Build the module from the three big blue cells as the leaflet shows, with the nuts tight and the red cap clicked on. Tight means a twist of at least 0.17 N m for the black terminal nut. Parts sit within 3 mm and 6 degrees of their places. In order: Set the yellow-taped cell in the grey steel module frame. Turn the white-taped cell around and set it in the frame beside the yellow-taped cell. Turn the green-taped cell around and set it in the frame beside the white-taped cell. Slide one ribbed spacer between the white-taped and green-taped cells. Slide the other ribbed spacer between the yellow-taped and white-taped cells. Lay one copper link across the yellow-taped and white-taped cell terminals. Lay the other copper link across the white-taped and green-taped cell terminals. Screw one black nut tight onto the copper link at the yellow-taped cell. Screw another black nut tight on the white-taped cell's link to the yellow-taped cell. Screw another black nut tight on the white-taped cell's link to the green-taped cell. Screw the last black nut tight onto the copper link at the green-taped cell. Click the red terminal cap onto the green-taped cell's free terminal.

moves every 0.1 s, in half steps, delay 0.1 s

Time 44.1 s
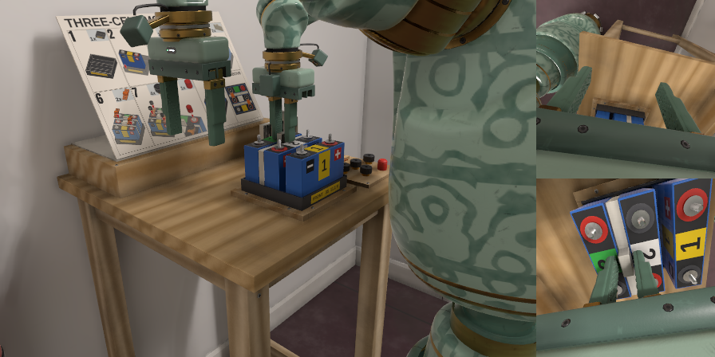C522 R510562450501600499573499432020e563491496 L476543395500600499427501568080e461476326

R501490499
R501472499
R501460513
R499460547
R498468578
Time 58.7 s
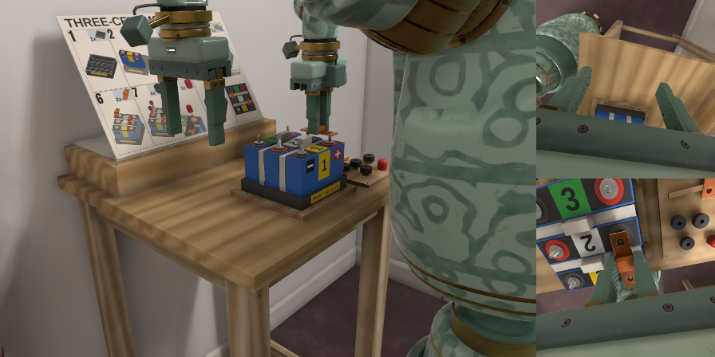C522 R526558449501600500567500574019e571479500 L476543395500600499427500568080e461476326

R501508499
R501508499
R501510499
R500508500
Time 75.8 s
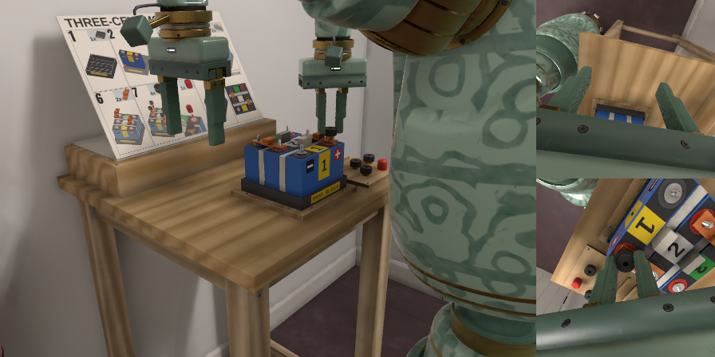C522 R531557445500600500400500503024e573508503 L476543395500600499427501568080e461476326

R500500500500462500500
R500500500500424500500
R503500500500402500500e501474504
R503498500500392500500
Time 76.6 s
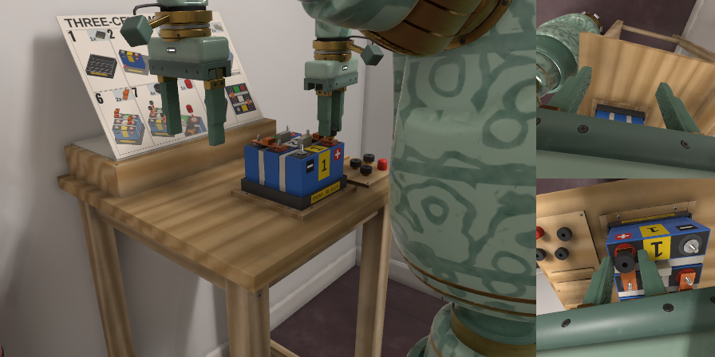C522 R531557445500600500456500410030e572496503 L476543395500600499427501568080e461476326

R503498500500386500500
R501500499500386500500
R501500499500386500500
R500498500500388500500
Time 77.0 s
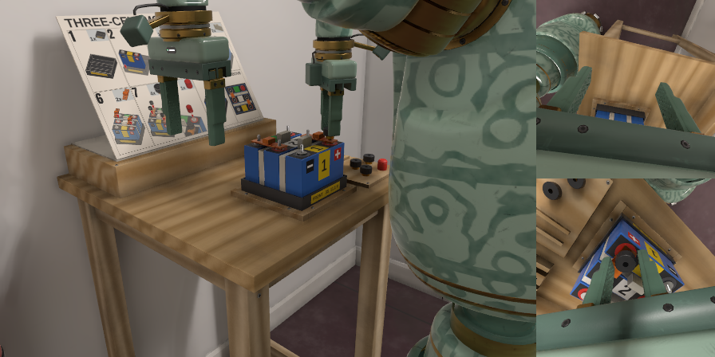C522 R531557445500600500538500407030e572489503 L476543395500600499427501568080e461476326

R500498500500386500500
R500498500500386500500
R501498499500386500500
R500498500500386500500
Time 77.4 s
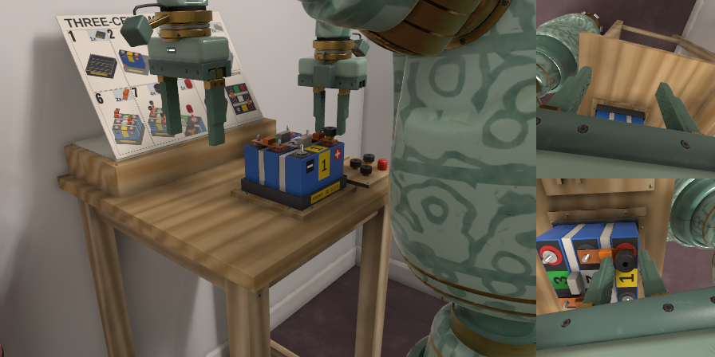C522 R531557445500600499594500466030e572483501 L476543395500600499427501568080e461476326

R501500501500386500500
R503500500501388499500
R501498499501388499500
R499498499500390500500
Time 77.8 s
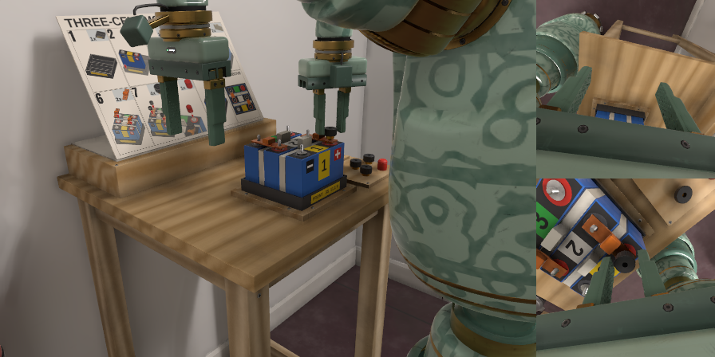C522 R531557445500600500588500547030e571478500 L476543395500600499427501568080e461476326

R500498500500394500500
R501498501500412500500
R503498500500436500470
R501500499500486500500
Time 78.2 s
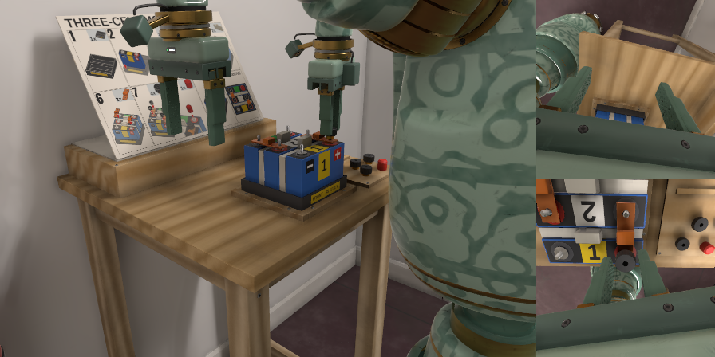C522 R531557445500600499536501593030e571474499 L476543395500600499427501568080e461476326

R500500500500538500500
R500500500500576500500
R500500500500598500500
R500500500500610500500
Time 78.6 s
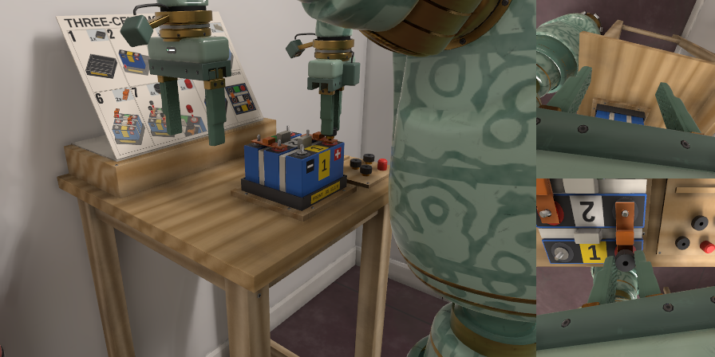C522 R531557445500600500564500577023e571476499 L476543395500600499427500568080e461476326

R500500500500612500500
R501500499499614501500e504528510
R501500499499614501500
R500500500500614500500
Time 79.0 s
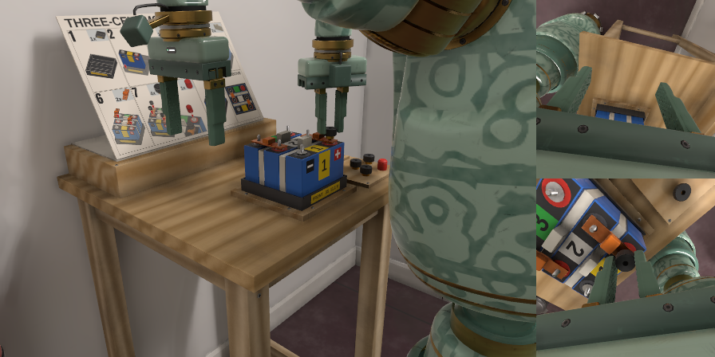C522 R531557445500600499600500505023e572482501 L476543395500600500427500568080e461476326

R500500500500614500500
R501500499500614500500
R501500499500616500500
R501500499500614500500
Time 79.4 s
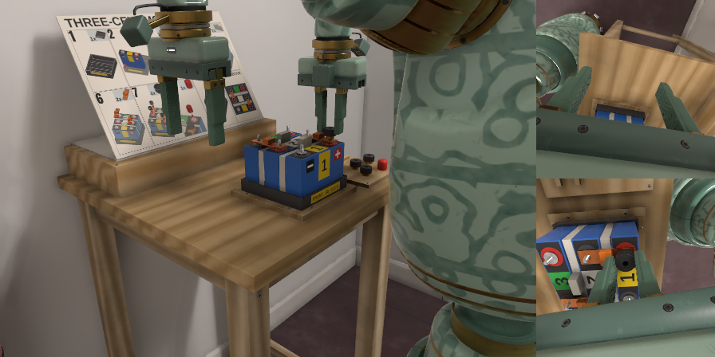C522 R531557445500600499571499429023e572487502 L476543395500600499427501568080e461476326

R501500499500614500500e503536506
R501500499500614500500
R501500499500612500500
R501500499500614500500
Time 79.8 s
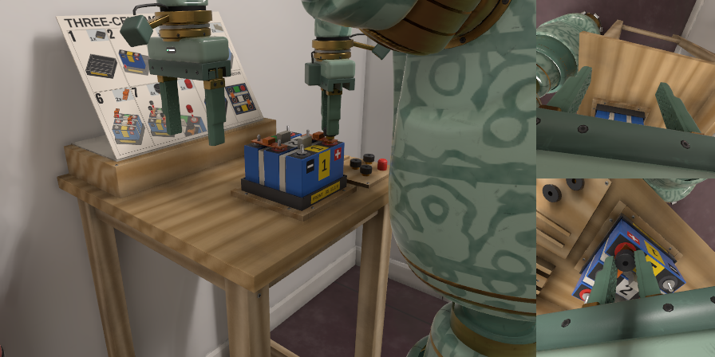C522 R531557445500600499494499400023e572494503 L476543395500600499427500568080e461476326

R501500499500614500500
R501500499500614500500
R500498497500614500500
R500498497500610500500
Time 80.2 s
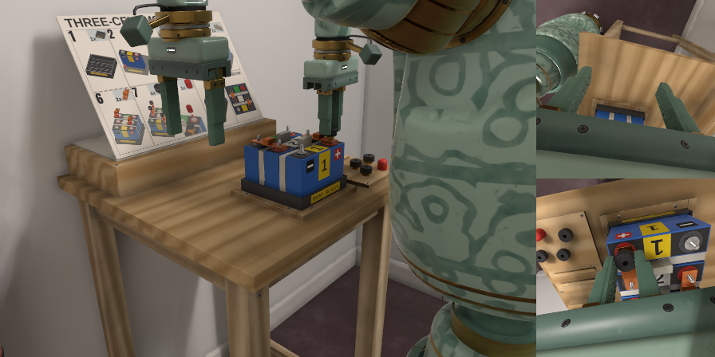C522 R531557445500600500422500437023e573501503 L476543395500600499427501568080e461476326

R500498497499606501500
R500498497499590501500
R500498497500568500500
R500498497500538500500
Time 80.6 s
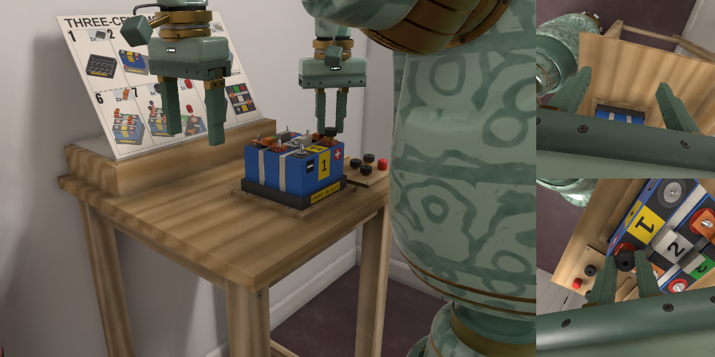C522 R531557445500600500400500504023e573507503 L476543395500600499427501568080e461476326

hold
hold
R500498497500474500510
R500498497500446500507e500490503
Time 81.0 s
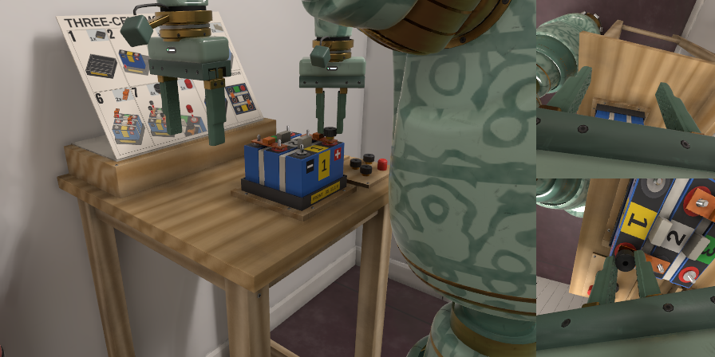C522 R531557445500600500401500513023e573507503 L476543395500600499427501568080e461476326

R501498499500420500500
R501500501500400500500
R501500501500390500500
R500498500500388500500
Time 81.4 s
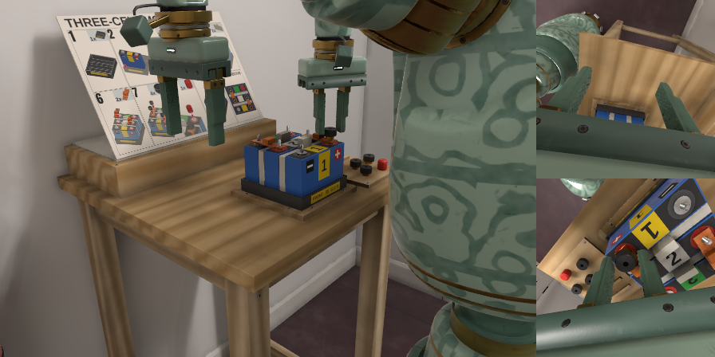C522 R531557445500600500412500452030e573501503 L476543395500600499427501568080e461476326

R501498499500388500500
R501500499500386500500
R500500500500386500500
R500498500500386500500
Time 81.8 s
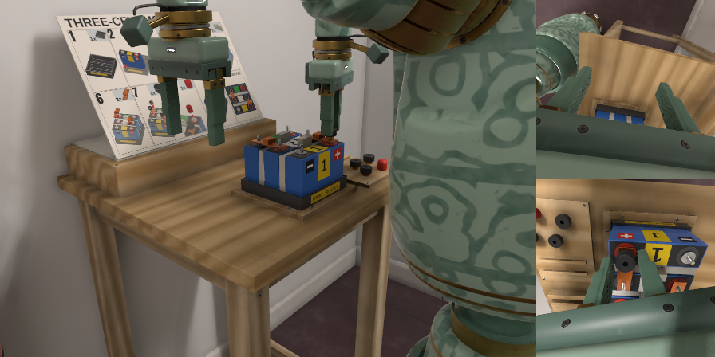C522 R531557445500600500477500403030e572494503 L476543395500600499427501568080e461476326

R501498499500388500500
R503498500500388500500
R501498501500384500500
R500498500500386500500
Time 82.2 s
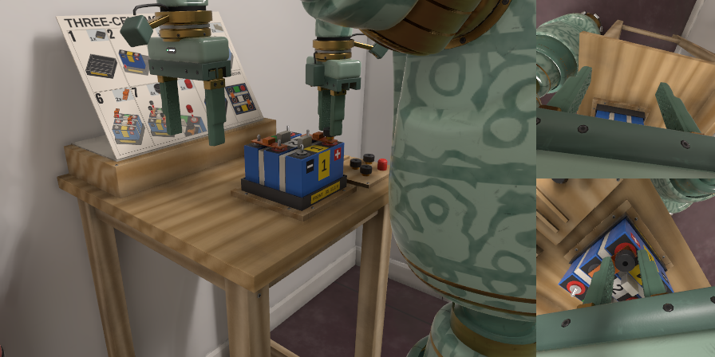C522 R531557445500600500556500417030e572487502 L476543395500600499427501568080e461476326

R500500500500386500500
R501500499500386500500
R501498499500388500500
R500498500500386500500
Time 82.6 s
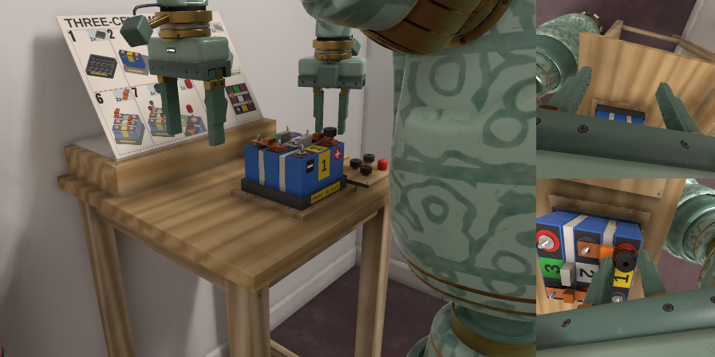C522 R531557445500600499599500487030e572481501 L476543395500600499427501568080e461476326

R500498500500386500500
R500500500501386499500
R501500499501388499500
R501498499500396500500
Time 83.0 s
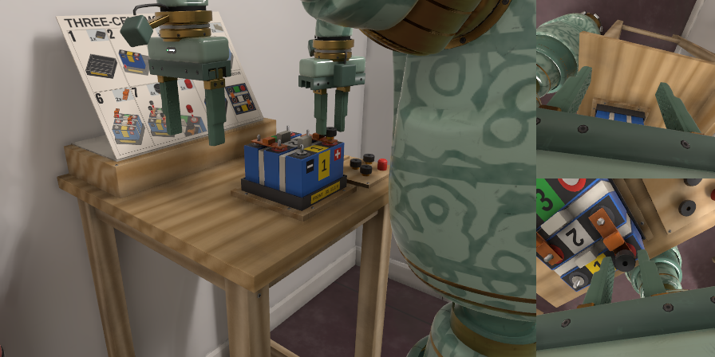C522 R531557445500600500577500564030e571476499 L476543395500600499427501568080e461476326

R501498501500410500500
R501500501500434500470
R500500500500488500500
R500500500500538500500
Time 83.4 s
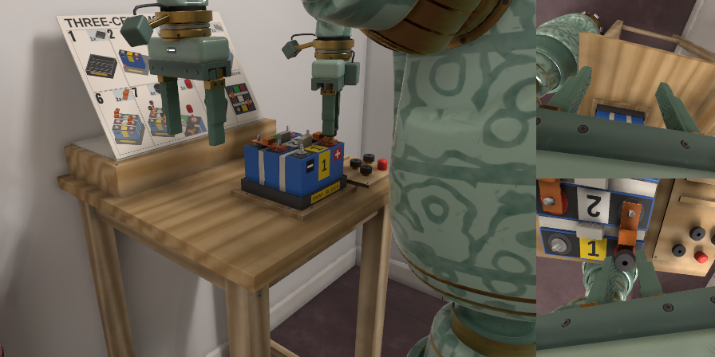C522 R531557445500600499530501595022e571474498 L476543395500600499427500568080e461476326

R500500500500576500500
R500500500500598500500
R500500500500610500500
R500500500500614500500
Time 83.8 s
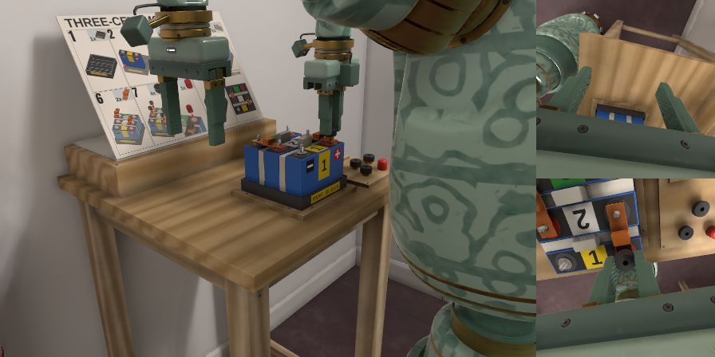C522 R531557445500600500578500563022e571477499 L476543395500600499427500568080e461476326

R501500499499614501500
R501500499499614501500e504532510
R501500499500614500500
R501500499500614500500
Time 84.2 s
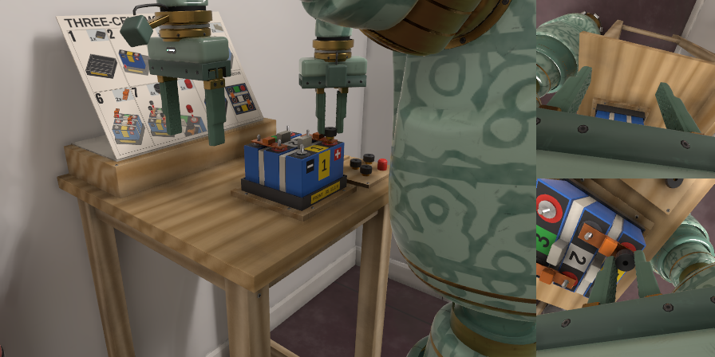C522 R531557445500600499599500484022e572483501 L476543395500600499427500568080e461476326

R501498499500614500500
R501498499500614500500
R501498499500614500500
R501498499500614500500
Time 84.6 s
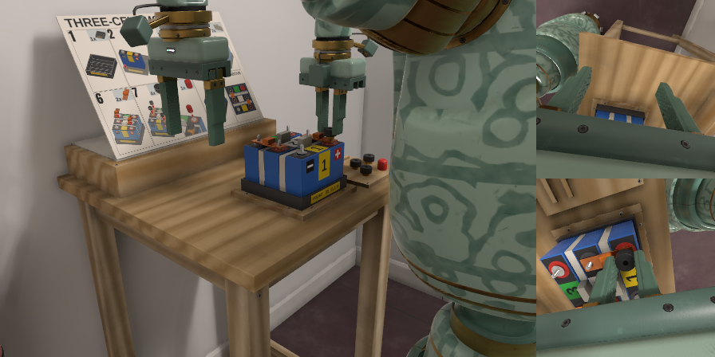C522 R531557445500600500554500416022e572489502 L476543395500600499427501568080e461476326

R501498499499612501500
R501498499499614501500
R501498499500614500500
R501500499500612500500
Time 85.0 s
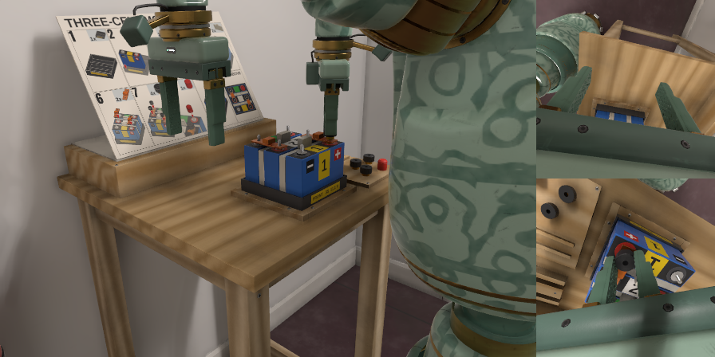C522 R531557445500600500473500404022e573495503 L476543395500600499427501568080e461476326

R501500499500612500500
R500500497500614500500e500542500
R500500497499612501500
R500498497499606501500
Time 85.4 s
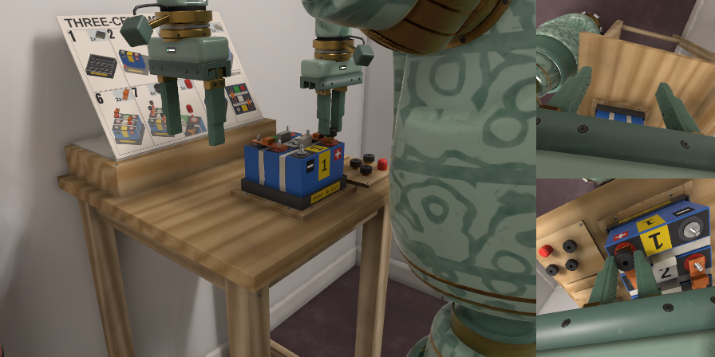C522 R531557445500600500411500455021e573503503 L476543395500600499427501568080e461476326

R500498497497590500500
R500498497497564500510
R500498497500514500509
R501500499500462500500
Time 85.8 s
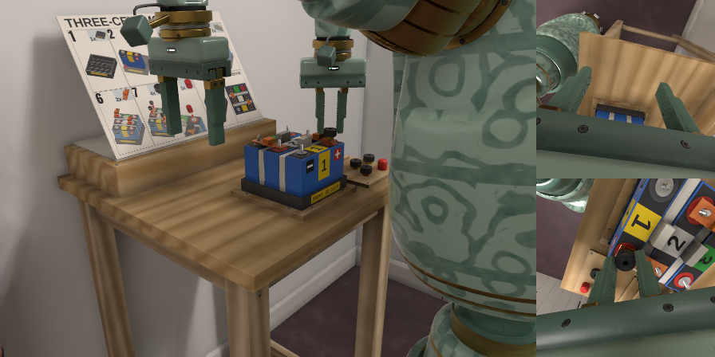C522 R531557445500600500400500509031e573507503 L476543395500600499427500568080e461476326

R500500500500422500500
R500500500500402500500
R500498500500392500500
R501498499500388500500
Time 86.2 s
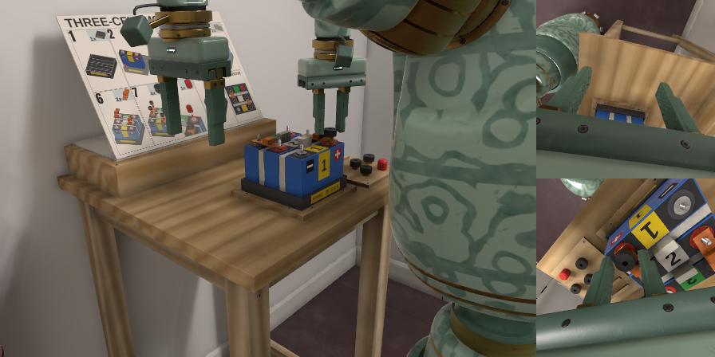C522 R531557445500600500412500452030e573500503 L476543395500600499427501568080e461476326

R503500500500386500500
R503500500500386500500
R500498500500388500500
R500498500500386500500
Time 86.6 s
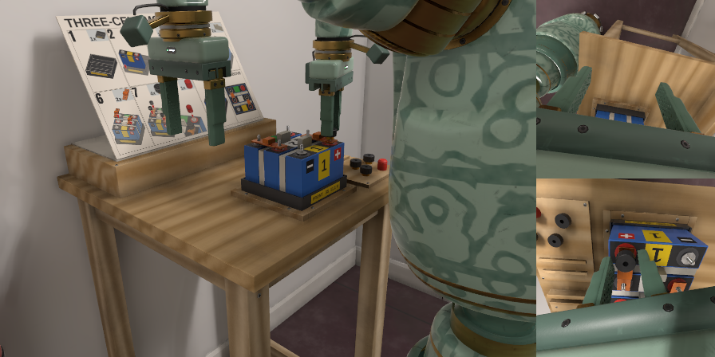C522 R531557445500600500476500403030e572493503 L476543395500600499427501568080e461476326

R500498500500386500500
R500500500500386500500
R501500499500388500500
R501498499500388500500
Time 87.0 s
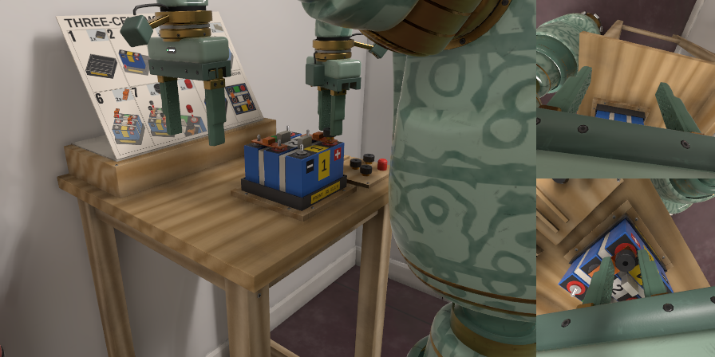C522 R531557445500600500556500417030e572486502 L476543395500600499427501568080e461476326

R501498501500386500500
R501498501500386500500
R500498500500386500500
R500500500500386500500
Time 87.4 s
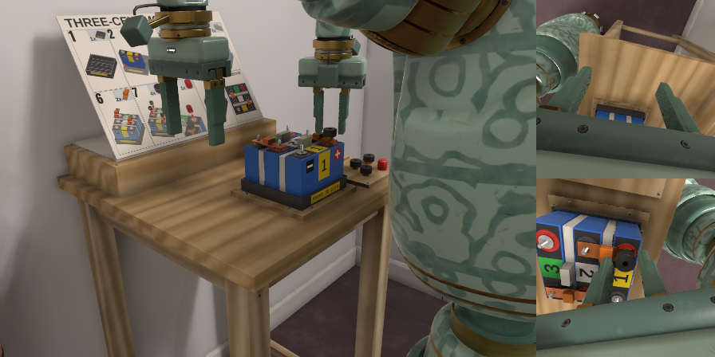C522 R531557445500600499599500487030e572481501 L476543395500600499427501568080e461476326

R500500500500386500500
R501498499501388499500
R501498499501390499500
R501500499500394500500
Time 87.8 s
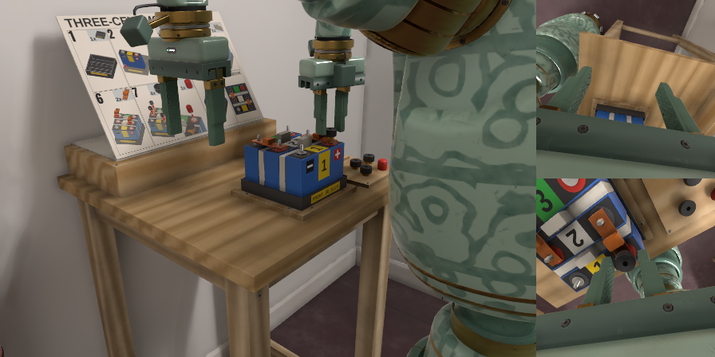C522 R531557445500600500576500565030e571476499 L476543395500600499427501568080e461476326

R500500500500412500500
R501498501500432500500
R500498500500462500500
R501500499500486500500
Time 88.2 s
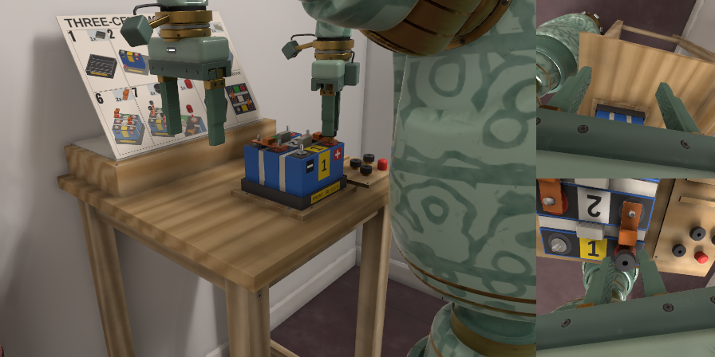C522 R531557445500600499528501596030e571474498 L476543395500600499427501568080e461476326

hold
hold
R501498501500526500470
R500498500500556500500
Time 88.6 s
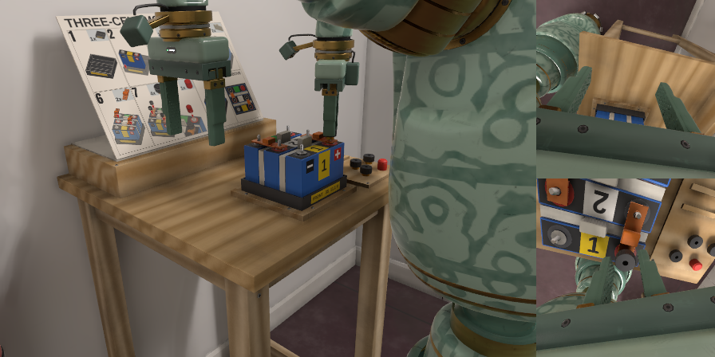C522 R531557445500600499526501596030e571474498 L476543395500600499427501568080e461476326

R500498500500582500500
R500498500500598500500
R500498500500608500500
R500498500500612500500
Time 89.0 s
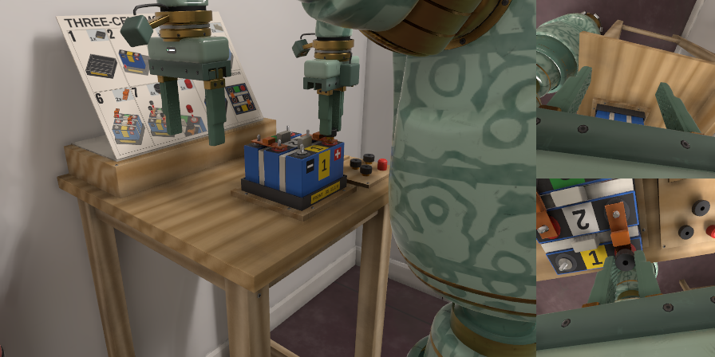C522 R531557445500600500578500562023e571477499 L476543395500600499427501568080e461476326

R500498500500614500500
R501498499500616500500e502528509
R501498499500614500500
R501498499500612503500
